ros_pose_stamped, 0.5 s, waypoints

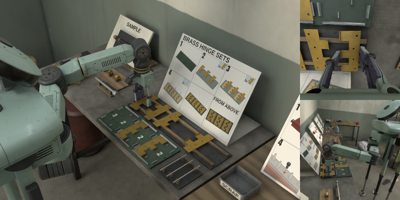R 738 219 30, 0 0 -100, -2 100 0, 51. Camera -57 -908 1025, 48 65 -59, 78 -62 -5
pose: {position: {x: 0.7382, y: 0.2190, z: 0.0296}, orientation: {x: 0.009, y: -1.000, z: -0.002, w: 0.000}}
gripper: {position: 0.0513}

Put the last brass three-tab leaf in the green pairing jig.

pose: {position: {x: 0.6984, y: 0.2216, z: 0.0628}, orientation: {x: 0.004, y: -1.000, z: -0.001, w: 0.000}}
gripper: {position: 0.0425}
